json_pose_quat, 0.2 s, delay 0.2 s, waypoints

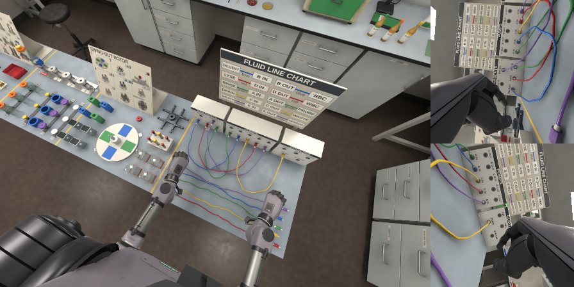R 376 -237 97, 53 -56 -64, 85 30 43, 9, tips 15 30 124, 22 63 126, 5 43 74, -11 40 66, -27 38 59. L 363 299 95, 57 58 -58, -82 42 -39, 9, tips 15 -29 125, 22 -63 126, 5 -44 74, -11 -40 66, -27 -37 60. Base. Camera 211 23 925, 33 15 -93, 42 -91 0
{"right": {"position": [0.376, -0.237, 0.097], "rotation": [0.421, 0.589, 0.688, -0.046], "gripper": 0.009, "thumb": [0.015, 0.030, 0.124], "index": [0.022, 0.063, 0.126], "middle": [0.005, 0.043, 0.074], "ring": [-0.011, 0.040, 0.066], "little": [-0.027, 0.038, 0.059]}, "left": {"position": [0.363, 0.299, 0.095], "rotation": [0.455, -0.533, 0.710, 0.069], "gripper": 0.009, "thumb": [0.015, -0.029, 0.125], "index": [0.022, -0.063, 0.126], "middle": [0.005, -0.044, 0.074], "ring": [-0.011, -0.040, 0.066], "little": [-0.027, -0.037, 0.060]}, "base": [0.000, 0.000, 0.000]}

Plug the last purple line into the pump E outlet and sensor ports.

{"right": {"position": [0.357, -0.287, 0.066], "rotation": [0.376, 0.673, 0.608, -0.189], "gripper": 0.010, "index": [0.022, 0.064, 0.126], "ring": [-0.012, 0.040, 0.065]}, "left": {"position": [0.341, 0.304, 0.066], "rotation": [0.393, -0.657, 0.615, 0.191], "thumb": [0.016, -0.028, 0.124], "index": [0.022, -0.064, 0.125], "middle": [0.005, -0.043, 0.074], "ring": [-0.011, -0.041, 0.066]}}
